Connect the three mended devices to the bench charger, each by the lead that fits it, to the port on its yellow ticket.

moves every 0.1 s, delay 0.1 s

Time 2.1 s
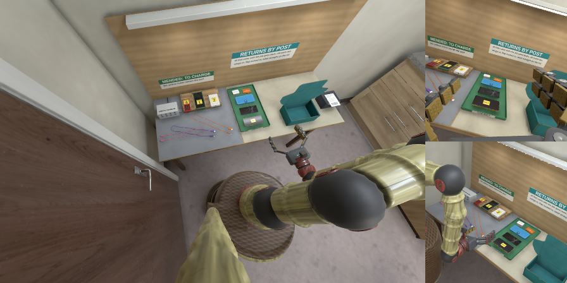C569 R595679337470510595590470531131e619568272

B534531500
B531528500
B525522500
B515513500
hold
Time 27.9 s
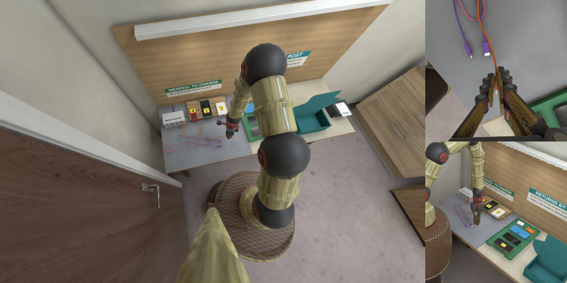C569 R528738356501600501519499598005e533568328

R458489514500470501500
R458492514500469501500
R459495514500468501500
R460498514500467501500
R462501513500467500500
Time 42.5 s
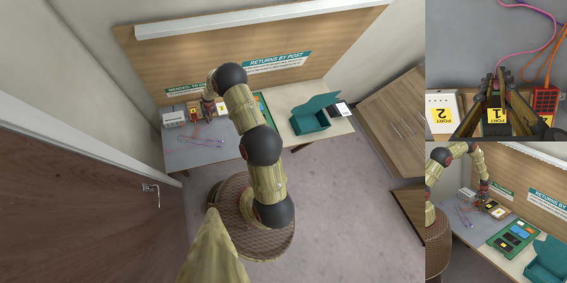C569 R494745392500600500403499476010e516589337

R498493509
R497493511504500501500
R497492514505500501500
R496491516
R501499500500500500500
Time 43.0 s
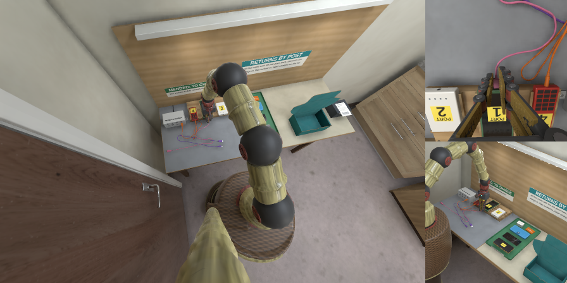C569 R494745393500600501403500476010e516590338

hold
hold
hold
hold
hold
hold
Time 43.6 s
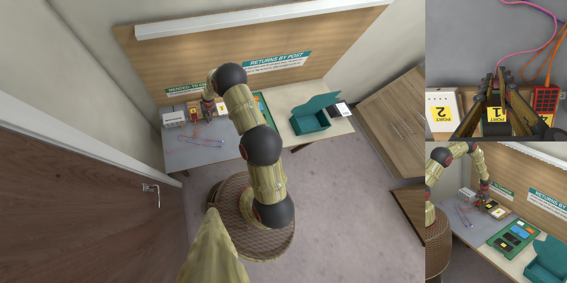C569 R494745392500600500403500476010e516589337

R501498499
R501498498
hold
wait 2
R501498497
hold
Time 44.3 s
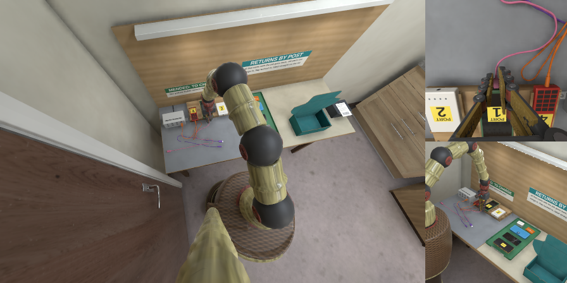C569 R494745392500600500403500476010e516589336

R501498497
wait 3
R501498499500500500510
R501498499500500500508
hold
hold
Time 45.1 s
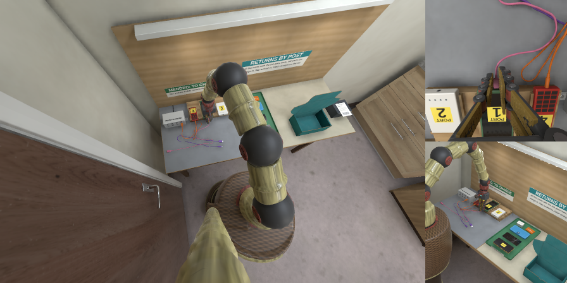C569 R494745391500600500403500476010e516589336

hold
hold
R500494497
R497487495500499500500
R491482491505495502500
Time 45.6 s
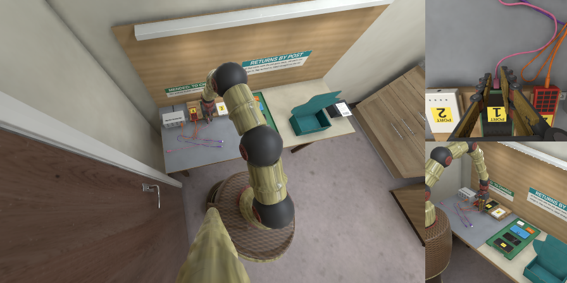C569 R494745391500600500403500476018e516588335

R482480485513490505500
R475481478519488508508
R469484474523489510500
R467488472523489510500
R464491471522486509500
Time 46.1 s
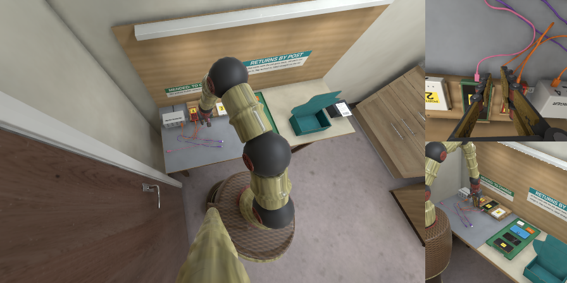C569 R483736383488596525408498461018e512575324

R460493470520482507500
R461495470517478503500
R462495469515475499500
R462497468513474497500
R461499467511475495500
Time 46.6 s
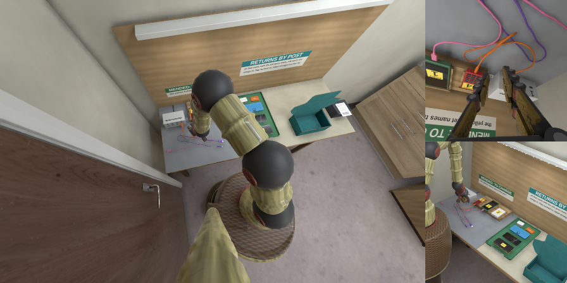C569 R463733368467581548427510432026e502575314

R460500468508475493500
R461500469505474490500
R463501469502474487500
R464502469499475485500
R465504469496477483500
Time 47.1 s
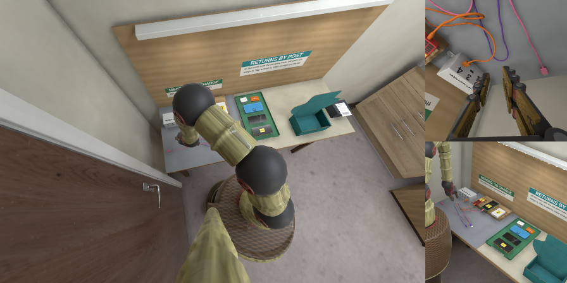C569 R440734350459583539474530408026e488576303

R466505470491481481500
R467506471486486479500
R472507475484489478500
R480506480485490478500
R488505486488491483500
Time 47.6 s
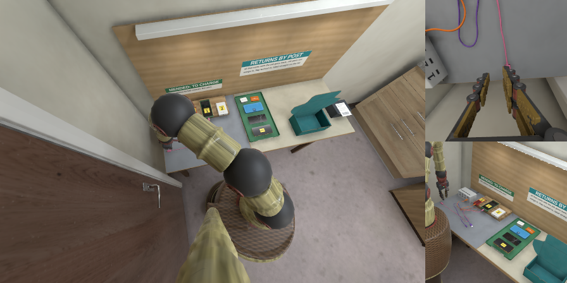C569 R424738335486598510511512401026e475580298

R495504493492494490500
R500503496496496495500
hold
hold
hold
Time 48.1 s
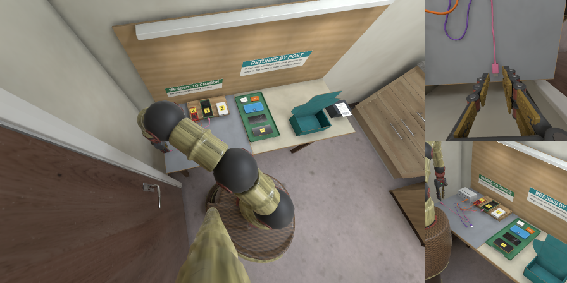C569 R421740332500600500521500402026e472585298

hold
hold
hold
R500499500
hold
hold
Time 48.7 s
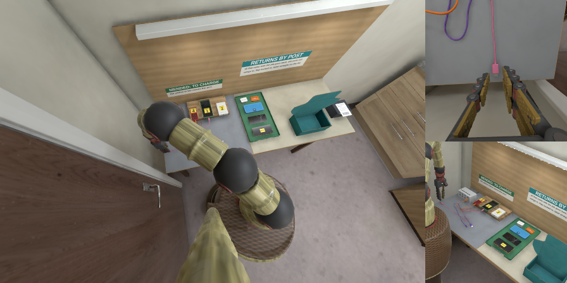C569 R421741332500600500521500402026e472585298

hold
R505501500500500500497
R509506501
R511514502
R510519502
R507520500501501500500
